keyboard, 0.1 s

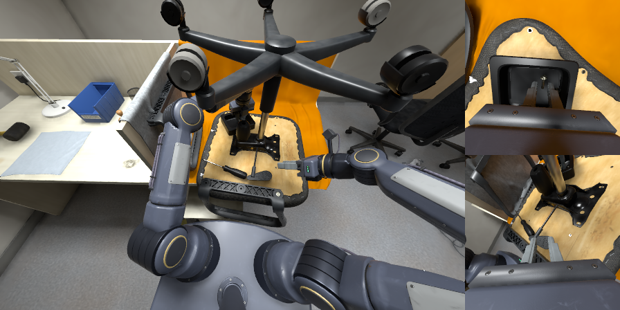R 178 456 283, -64 64 42, 76 44 48, 23. L 39 551 615, -4 99 11, 93 0 36, 20. Base. Head 9 54. Camera 649, 0 81 58, 100 0 0

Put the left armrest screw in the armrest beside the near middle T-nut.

L> f1
